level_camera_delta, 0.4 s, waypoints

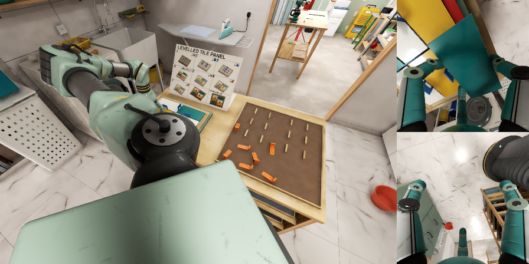R 461 374 -423, 0 100 0, -33 0 95, 142, tips 0 -82 147, 71 41 147, -71 41 147. L -250 563 592, -3 100 -4, -50 -5 -86, 82, tips 0 62 146, 37 -23 146, -35 -23 146. Base. Head 71 50. Camera 642, 0 76 64, 100 0 0

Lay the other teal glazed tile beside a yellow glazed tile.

R500500500 L492504502500495500485t500474499i495517497m505518496 B500500500 E500500
